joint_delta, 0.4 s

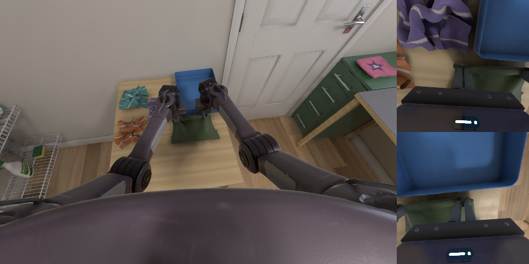R joints 39 -8 -15 41 -13 -78 23, 617 -64 808, 4 0 -100, 11 -99 0, 8. L joints 30 -8 -13 55 8 -83 14, 592 96 806, 4 0 -100, 11 -99 0, 2. Torso joints 816. Base. Camera 123 -3 1509, 49 -2 -87, -4 -100 0

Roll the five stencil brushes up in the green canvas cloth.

R507499503484500503497499 L499500500498500503500503 B500500500
